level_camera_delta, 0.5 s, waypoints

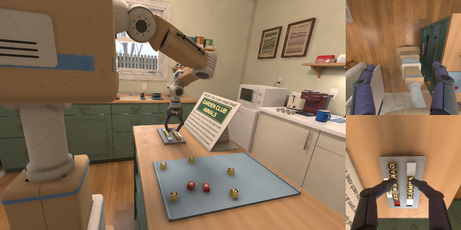R 22 342 881, -2 99 11, -98 1 -22, 32, tips 0 -25 146, 0 24 147. L -570 14 807, 0 100 0, 96 0 28, 126, tips 0 75 146, 0 -74 147. Base. Camera 416, 2 27 96, 100 -6 0

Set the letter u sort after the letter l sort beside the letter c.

R500500295483516499501t500501500i500500500 L500500500500500500500 B500500500
